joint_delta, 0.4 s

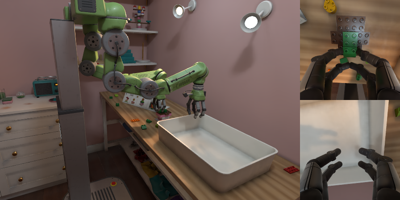R joints 10 -3 66 50 121 147 29, 528 -277 170, 0 0 -100, 14 99 0, 41, tips 18 -28 147, 18 29 147, -18 28 146, -18 -28 146. L joints -23 -17 74 42 137 122 -108, 471 36 93, 1 1 -100, 2 -100 -1, 25, tips 18 20 146, 18 -21 146, -18 -5 141, -18 5 141. Torso joints 728. Base. Camera -176 -1011 562, 46 84 -31, 88 -47 3

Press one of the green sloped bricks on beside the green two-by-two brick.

R500506495497501498502501t500500500i500500500m500500500r500500500 L501512474497513478512485t500473487i500540479m500522487r500478487 B500500500
